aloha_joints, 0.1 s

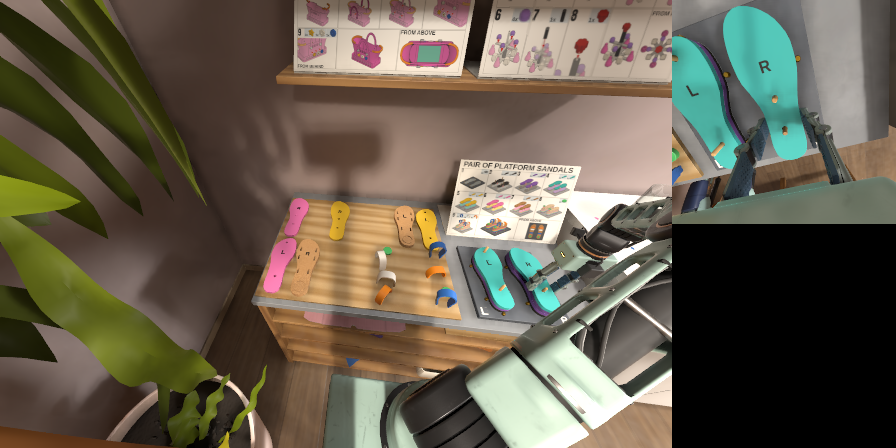R joints 57 55 15 74 -14 54 -39, 433 -458 71, 0 1 -100, -2 -100 -1, 55. Torso joints 376. Base. Camera 0 144 714, 69 8 -72, 12 -99 0
[1.002, 0.954, 0.256, 1.284, -0.252, 0.936, -0.676, 0.40, 0.376, 0.000, 0.000, 0.000]

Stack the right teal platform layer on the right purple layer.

[0.999, 0.975, 0.251, 1.282, -0.255, 0.917, -0.675, 0.53, 0.376, 0.000, 0.000, 0.000]
